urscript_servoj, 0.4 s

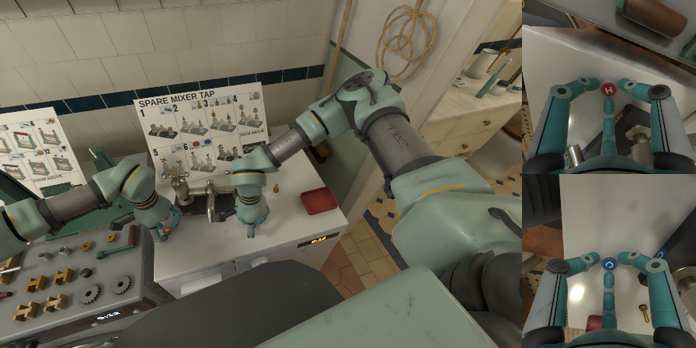R joints 90 27 -123 113 -124 70 -87, 412 -128 872, 0 0 -100, 92 -38 0, 31, tips 0 -24 147, 21 11 146, -20 12 147. L joints 71 28 -92 93 -137 96 83, 497 119 873, 0 0 -100, 71 70 0, 32, tips 0 24 147, 21 -12 146, -20 -12 146. Torso joints 450. Base. Head -22 49. Camera 100 -30 1483, 61 -25 -75, -38 -93 0
servoj([1.5685, 0.4792, -2.1535, 1.9726, -2.1691, 1.2274, -1.5213]) # right
rq_move(198) # right
set_thumb([0.000, -0.024, 0.147]) # right
set_index([0.021, 0.011, 0.146]) # right
set_middle([-0.020, 0.012, 0.147]) # right
servoj([1.2438, 0.4818, -1.6037, 1.6259, -2.3876, 1.6828, 1.4405]) # left
rq_move(198) # left
set_thumb([0.000, 0.024, 0.147]) # left
set_index([0.021, -0.012, 0.146]) # left
set_middle([-0.020, -0.012, 0.146]) # left
set_torso([0.450])
set_base([0.000, 0.000, 0.0000])
set_head([-0.3869, 0.8497])

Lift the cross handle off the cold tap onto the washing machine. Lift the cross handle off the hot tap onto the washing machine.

servoj([1.6556, 0.5274, -1.9986, 2.1075, -2.1184, 1.4270, -1.0152]) # right
rq_move(127) # right
set_thumb([0.000, -0.044, 0.147]) # right
set_index([0.038, 0.022, 0.146]) # right
set_middle([-0.037, 0.022, 0.147]) # right
servoj([1.3828, 0.4870, -1.5898, 1.7146, -2.3147, 1.7949, 1.3894]) # left
rq_move(126) # left
set_thumb([0.000, 0.044, 0.147]) # left
set_index([0.038, -0.022, 0.146]) # left
set_middle([-0.038, -0.022, 0.146]) # left
set_head([-0.3858, 0.8494])
